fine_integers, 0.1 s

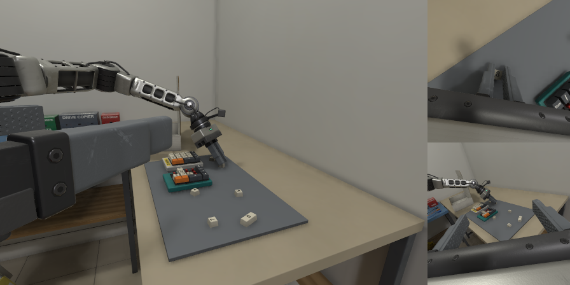R 374 -127 265, 44 89 -7, 90 -45 0, 110. L 553 404 32, 50 -32 -80, -53 -85 0, 15. Camera 449 -287 299, 10 95 -28, 99 -10 2
37391,-12695,26507,-16042,-9933,-14955,11000,55311,40359,3201,27204,-7814,8945,1491

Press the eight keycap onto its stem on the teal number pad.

37390,-12693,26508,-16041,-9932,-14954,11000,55216,40220,3852,27285,-7647,8972,1295
